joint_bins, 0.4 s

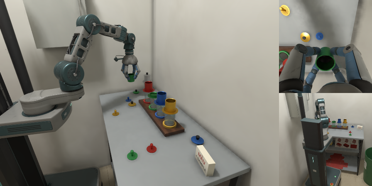R joints -14 -23 27 87 0 66 -16, 558 306 172, 1 1 -100, 59 81 1, 46, tips 0 -33 157, 32 0 157, 0 33 157, -33 0 157. Torso joints 586. Camera 453 -749 486, 14 91 -39, 99 -17 -3

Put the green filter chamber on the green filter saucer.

150 139 119 118 127 147 96 50 128 128 128 128 128 128 128 128 128 128 128 128 128
